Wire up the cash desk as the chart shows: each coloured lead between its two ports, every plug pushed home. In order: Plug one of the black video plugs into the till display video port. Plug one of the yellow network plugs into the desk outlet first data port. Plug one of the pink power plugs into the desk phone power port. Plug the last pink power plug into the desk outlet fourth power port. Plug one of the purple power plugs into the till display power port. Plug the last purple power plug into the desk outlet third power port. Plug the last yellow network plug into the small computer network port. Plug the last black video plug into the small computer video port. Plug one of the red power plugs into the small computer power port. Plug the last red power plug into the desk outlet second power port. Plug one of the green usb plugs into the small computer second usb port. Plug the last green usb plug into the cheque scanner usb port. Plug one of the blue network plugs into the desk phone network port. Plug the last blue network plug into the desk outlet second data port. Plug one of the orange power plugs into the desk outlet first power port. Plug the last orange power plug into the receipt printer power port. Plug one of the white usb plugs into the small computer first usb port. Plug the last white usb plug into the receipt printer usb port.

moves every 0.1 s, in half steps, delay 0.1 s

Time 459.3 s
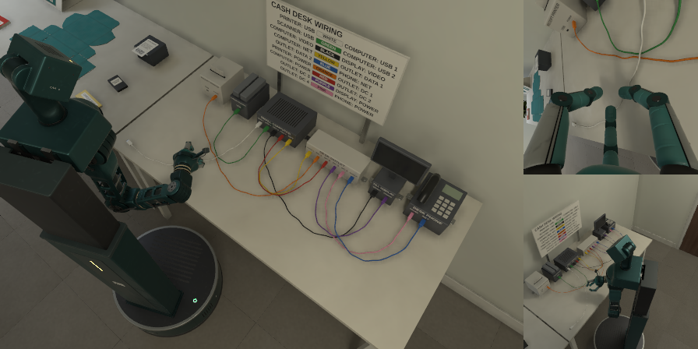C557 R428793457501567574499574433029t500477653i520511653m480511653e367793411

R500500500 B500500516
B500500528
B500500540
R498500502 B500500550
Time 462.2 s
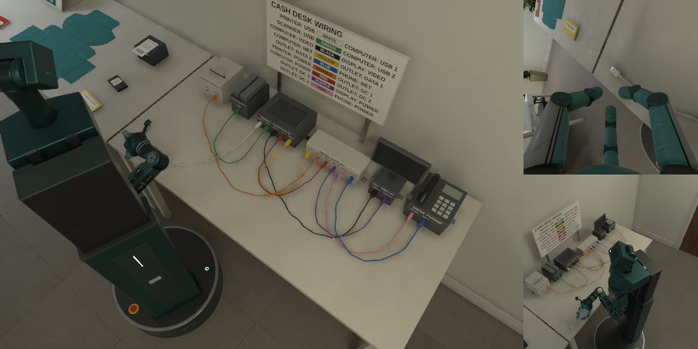C557 R363799477447567552548574453029t500477653i520511653m480511653e352792400

R500500500
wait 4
R502500500
hold
hold
hold
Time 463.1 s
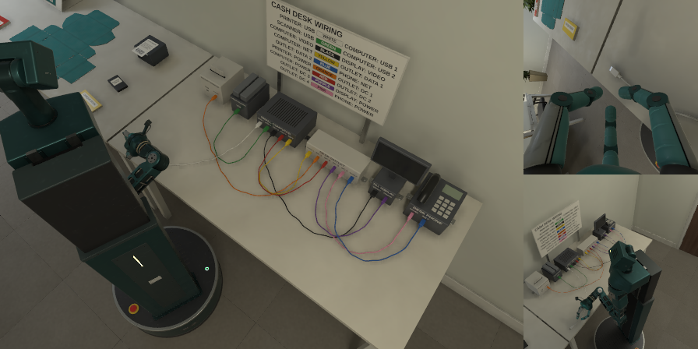C557 R363799477447567552548574453029t500477653i520511653m480511653e352792400

R487512525
R472524547
R460538563
R459546567
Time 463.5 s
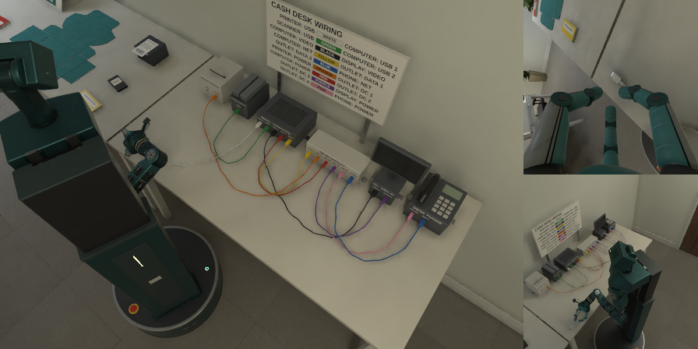C557 R361801482447567552548574453029t500477653i520511653m480511653e353792399

R469552551
R483552526
R493538509502500500500
R498522502
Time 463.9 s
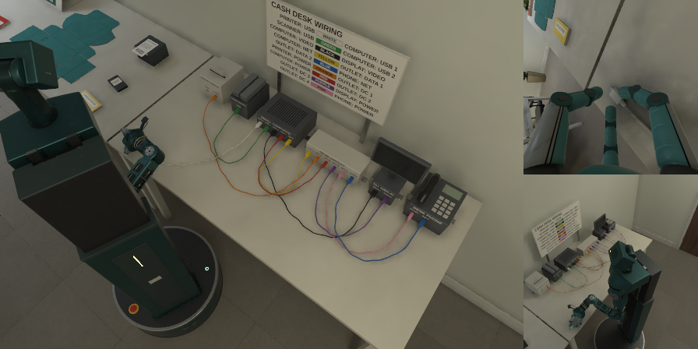C557 R354813492447567552548574453029t500477653i520511653m480511653e356793399

R500510500
R500506500t500503500i497498500m503498500
R500506500t500509500i493496500m508495500
Rt500508500i494497500m506497500
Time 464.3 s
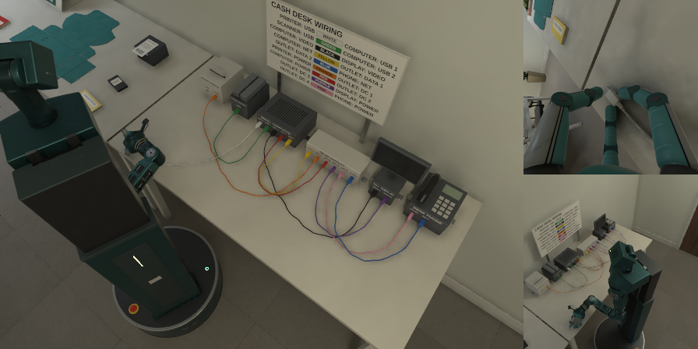C557 R354814492447567552548575454027t500478653i519511652m481511653e356793399

R500506502t500506498i493496497m507496497
R498506502t500508495i487492492m513493492
R498506500t500513492i480489487m520489487
R498506500i480489487m520489487
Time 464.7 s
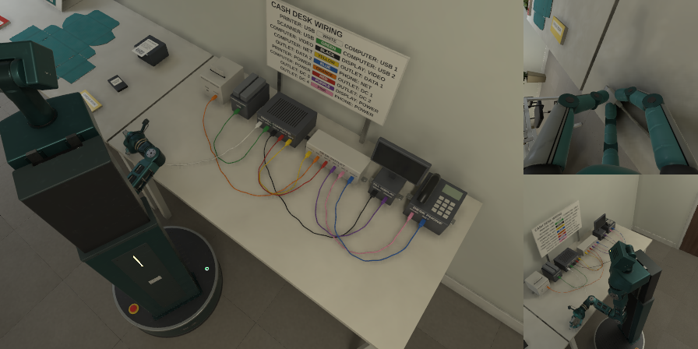C557 R354815492447567553548575454011t500490649i514508652m487508652e356793399

Rt500503498i484491490m516491490
Ri483490490m517490490
Rt500500501i481489488m519489488
Rt500501499
hold
hold
hold
Rt500500501
hold
hold
hold
Rt500500499
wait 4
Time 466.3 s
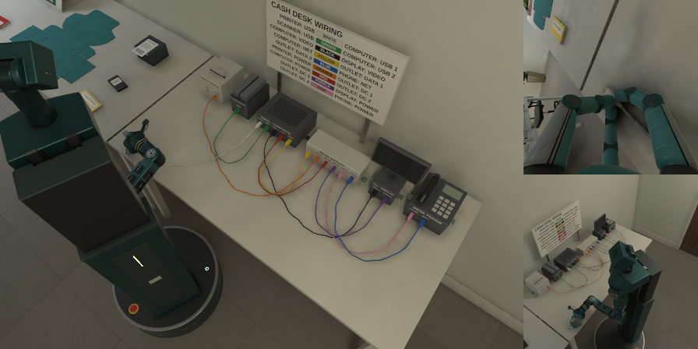C557 R354815492447567553548575454005t500497644i513508651m487507651e356793399

Rt500500501
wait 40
R500498500
R500488500
R500472500
R500460500
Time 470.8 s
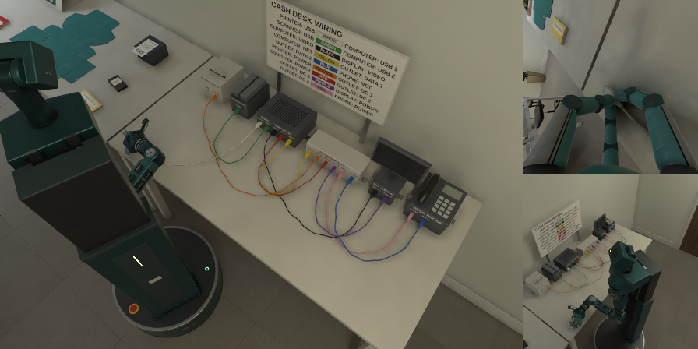C557 R354814492447567552548574453005t500497645i513508651m487508651e356793399

R500448500502502500500
R502442502504504501500
R509448507512514504500
R520460517518524504500
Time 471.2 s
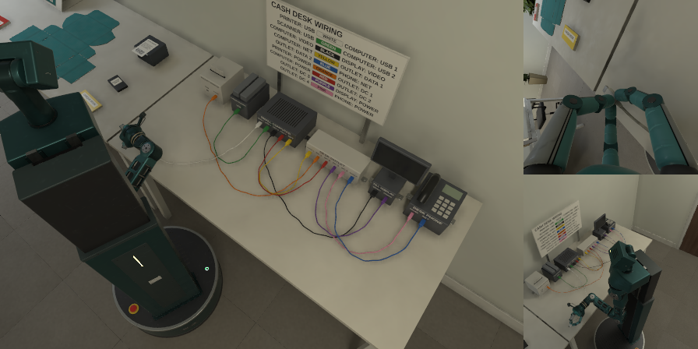C557 R354804492448566554547575454005t500497645i513508651m487507651e356793400

R531476522517530506500
R541486529517532508500
R546494534515534510500
R548498536513534510500
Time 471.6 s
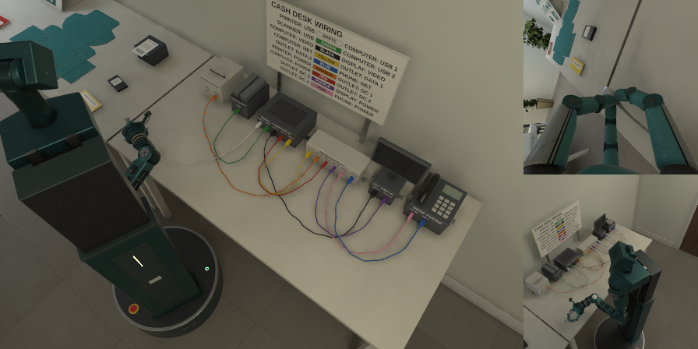C557 R360798497457557571535582455005t500497645i513508651m487507651e353792396

R551500539513534510500
R553502541511534507500
R555500543509534505500
R558500548509536505500
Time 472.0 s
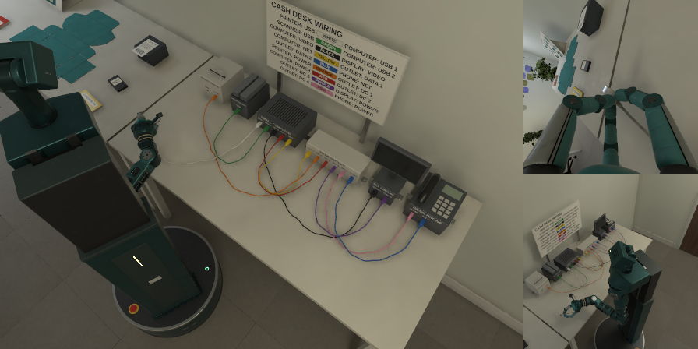C557 R373797507475547585516588456005t500497645i513508651m487507651e353792396

R560500548507536505500
R560500548505538505500
R562500550503538504500
R562500550502536502500
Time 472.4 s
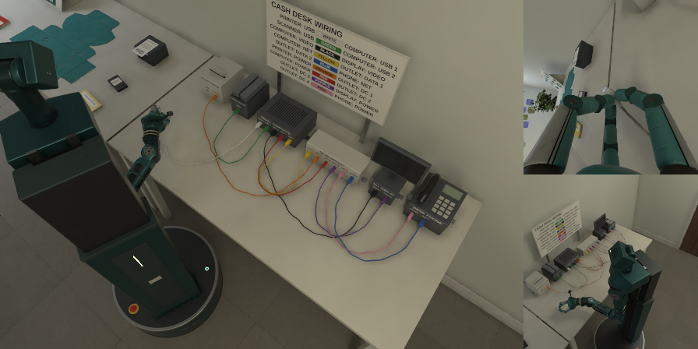C557 R386797518497542591501591458005t500497645i513508651m487507651e357793399

R564498553500536502500
R564498553498538504500
R562498552493538505500
R562498552491536505500
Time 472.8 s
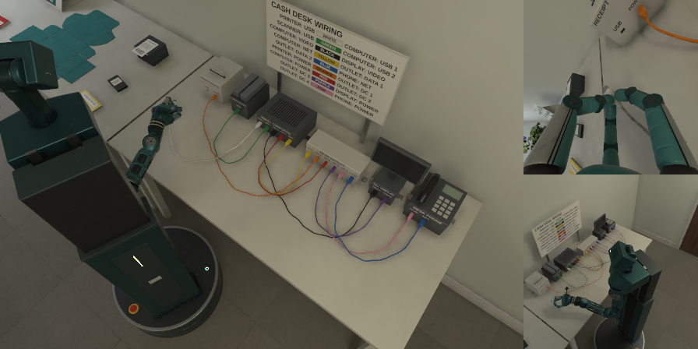C557 R401797529520543588487590459005t500497645i513508651m487507651e362793408

R562498552489534505500
R560502550487534506500
R554508549483532508500
R550510549479528509500
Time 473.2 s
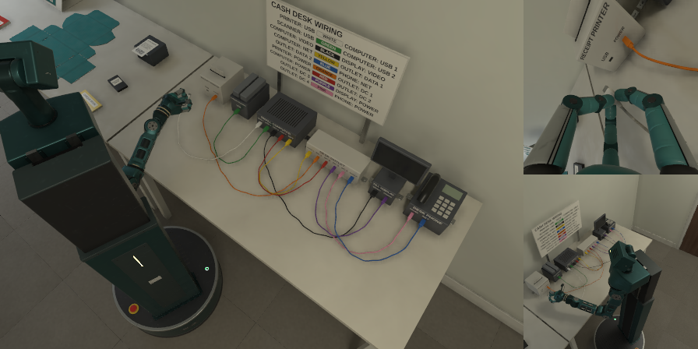C557 R414798539538551577473586457005t500497645i513508651m487507651e367792423

R542516548475526509500
R537522543475522509500
R531526538483514506500
R526526534494506503500
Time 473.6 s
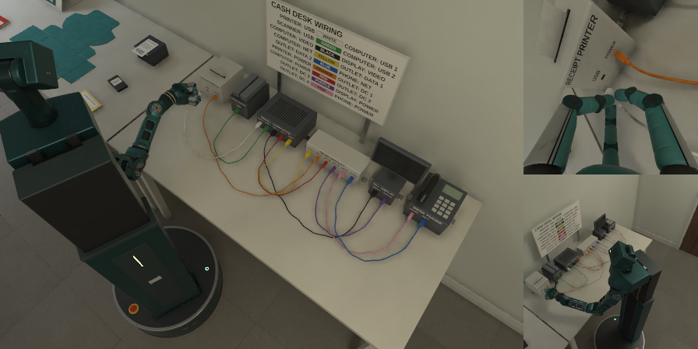C557 R423802549546566560459576449005t500497645i513508651m487507651e371786440

R518520520
R509508509
R504502502500500500500
hold
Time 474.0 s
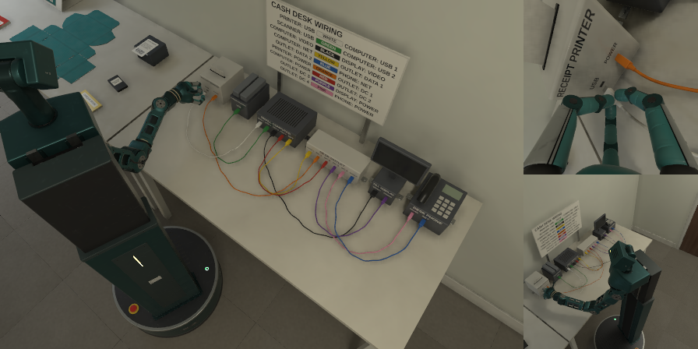C557 R426806553547567558458575448005t500497645i513508651m487507651e373783447

R500500500
hold
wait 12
R502498502498500502500
R504498502496500503500
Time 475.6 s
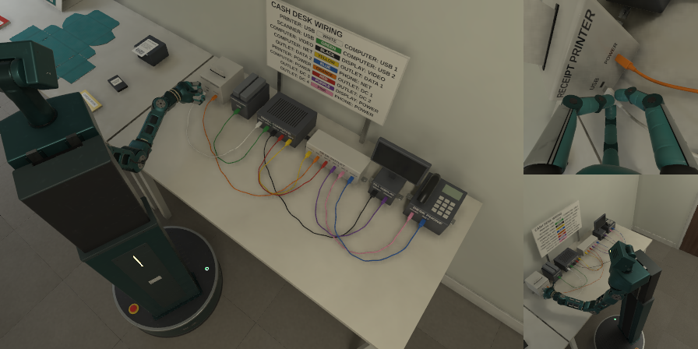C557 R427806553547567558458574448005t500497645i513508651m487507651e373783447

R505498505496500503500
R503500504
R503498506
R505498507
